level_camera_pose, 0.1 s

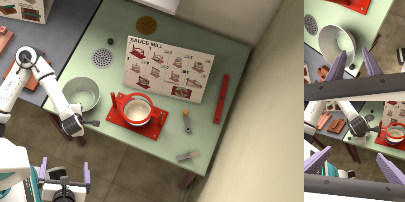R -268 1256 238, -17 67 72, 95 30 -6, 128. L -278 1532 514, -5 88 47, 9 47 -88, 44. Base. Camera 1651, 2 94 35, 100 -2 0
R433814309483567572595530494128 L430883379495588547509547412044 B500500500

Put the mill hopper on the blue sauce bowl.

L430884379494588548511548413044
